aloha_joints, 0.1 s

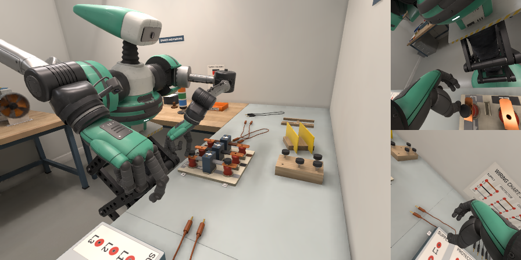R joints 24 131 -25 117 -50 31 172, 457 -413 992, 0 1 -100, 99 16 0, 40, tips 15 19 124, 24 74 125, 6 74 126, -10 41 66, -22 39 60. L joints 93 19 -90 105 114 -76 -69, 310 -70 868, 5 2 -100, 87 49 5, 29, tips 9 -27 123, 24 -71 126, 7 -71 125, -10 -40 66, -22 -39 59. Torso joints 199. Base. Camera 701 -630 1216, -47 81 -36, 88 48 -6
[1.619, 0.338, -1.568, 1.833, 1.986, -1.321, -1.207, 0.30, 0.009, -0.027, 0.123, 0.024, -0.071, 0.126, 0.007, -0.071, 0.125, -0.010, -0.040, 0.066, -0.022, -0.039, 0.059, 0.415, 2.287, -0.441, 2.035, -0.874, 0.537, 3.010, 0.41, 0.015, 0.019, 0.124, 0.024, 0.074, 0.125, 0.006, 0.074, 0.126, -0.010, 0.041, 0.066, -0.022, 0.039, 0.060, 0.199, 0.000, 0.000, 0.000]

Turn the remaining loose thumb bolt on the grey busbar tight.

[1.627, 0.392, -1.582, 1.869, 1.998, -1.317, -1.223, 0.29, 0.018, -0.027, 0.124, 0.024, -0.071, 0.126, 0.007, -0.071, 0.125, -0.010, -0.040, 0.066, -0.021, -0.039, 0.059, 0.406, 2.287, -0.435, 2.034, -0.876, 0.535, 3.013, 0.42, 0.015, 0.020, 0.124, 0.024, 0.074, 0.125, 0.006, 0.074, 0.126, -0.010, 0.041, 0.066, -0.021, 0.039, 0.060, 0.200, 0.000, 0.000, 0.001]
